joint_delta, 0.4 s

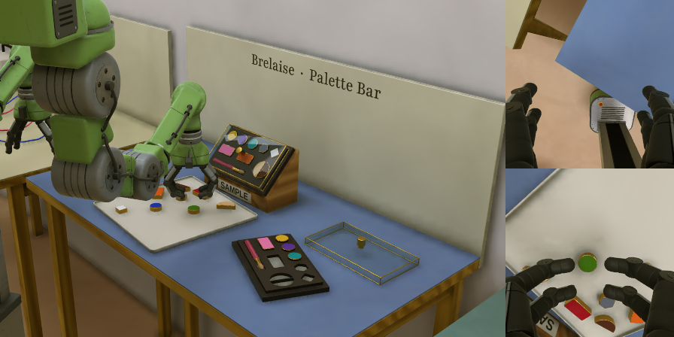R joints 2 4 50 57 123 144 11, 549 -217 48, -1 -1 -100, -34 94 -1, 32, tips 18 -24 131, 18 24 131, -18 24 130, -18 -24 131. L joints 5 11 65 32 53 -139 138, 587 243 107, 0 0 -100, 0 -100 0, 126, tips 18 74 147, 18 -74 147, -18 -74 147, -18 74 147. Torso joints 759. Base. Camera -905 -784 772, 89 25 -38, 27 -96 1

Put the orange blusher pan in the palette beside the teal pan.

R407660361448554434676501t500500500m500501500r500499500 L500499501500501499500500 B500500500
